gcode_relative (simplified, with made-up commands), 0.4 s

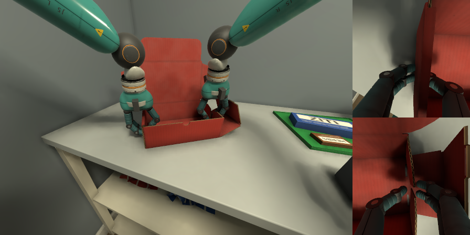R 593 -130 865, 25 -8 -97, 21 -97 13, 18, tips 0 -17 146, 12 19 147, -12 17 147. L 531 117 842, 14 4 -99, 22 -98 -1, 3, tips 0 23 143, 12 3 144, -12 3 143. Base. Head 0 28. Camera 198 0 1067, 88 0 -47, 0 -100 0

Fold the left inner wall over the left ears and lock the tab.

T1 G91 G1 X0.9 Y-1.8 Z-13.3 A0.4 B3.2 C0.1 S17.5
T1 M100 (index) 0.0 -1.2 0.0
T2 G91 G1 X0.0 Y0.0 Z0.0 A0.0 B0.0 C0.0 S0.0
